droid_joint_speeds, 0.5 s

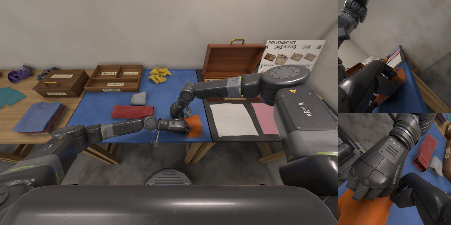R joints 87 22 -117 88 91 -47 -27, 440 -69 35, 6 -38 -92, 0 93 -38, 1, tips 15 39 124, 21 56 125, 4 54 126, -13 49 122, -28 51 110. L joints 47 29 -86 96 104 -17 -65, 349 -93 27, 10 -51 -86, 0 86 -51, 0, tips 17 -42 123, 22 -58 126, 4 -55 125, -12 -50 122, -28 -52 109. Torso joints 363. Base. Head 0 54. Camera 68 0 625, 58 0 -82, 0 -100 0

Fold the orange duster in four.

[-0.04, -0.09, 0.00, -0.09, 0.00, -0.03, 0.04, 1.00, 0.000, 0.000, 0.000, 0.000, 0.000, 0.000, 0.000, 0.000, 0.000, 0.000, 0.000, 0.000, 0.000, 0.000, 0.000, -0.16, 0.03, 0.18, -0.04, 0.17, -0.12, -0.26, 1.00, 0.000, 0.000, 0.000, 0.000, 0.000, 0.000, 0.000, 0.000, 0.000, 0.000, 0.000, 0.000, 0.000, 0.000, 0.000, 0.000, 0.000, 0.000, 0.000, 0.00, 0.00]
